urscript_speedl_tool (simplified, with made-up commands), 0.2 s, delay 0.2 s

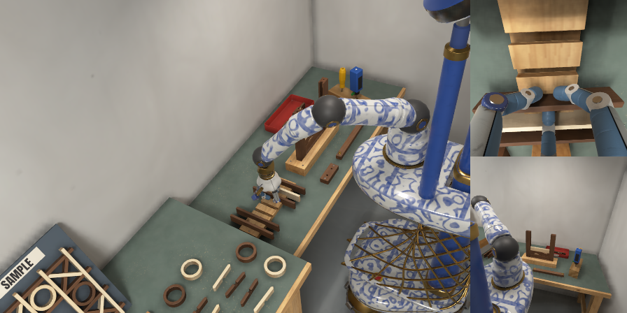R -61 1359 1164, 5 99 11, -40 -8 91, 21, tips 0 -18 146, 15 7 145, -18 10 147. Base. Camera 1395, -11 69 72, 99 15 0

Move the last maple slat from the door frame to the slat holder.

speedl(in_tool([-0.033, 0.023, -0.187, -0.01, 0.02, -0.11]), a=5)
rq_move(203)
set_thumb([0.000, -0.007, 0.001])
set_index([0.009, 0.006, 0.002])
set_middle([-0.005, 0.003, 0.000])
set_base([0.000, 0.000, 0.00])
